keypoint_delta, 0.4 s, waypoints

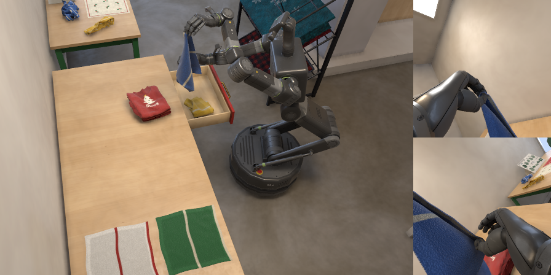R -50 1318 1527, -67 11 -74, -74 -14 65, 25, tips 15 27 124, 21 67 125, 4 67 125, -13 67 122, -28 70 109. L -27 1082 1490, -68 50 -53, 40 86 31, 0, tips 15 -46 122, 20 -59 125, 4 -58 124, -12 -54 122, -28 -55 109. Base. Camera 2383, 5 78 62, 100 -6 0

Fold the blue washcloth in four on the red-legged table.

R504501495493500506508502493t500505500i500495500m500495500r500494500l500494500 L501500500498500501498500501t502487494i500513495m500502499r500500500l500499500 B500500500
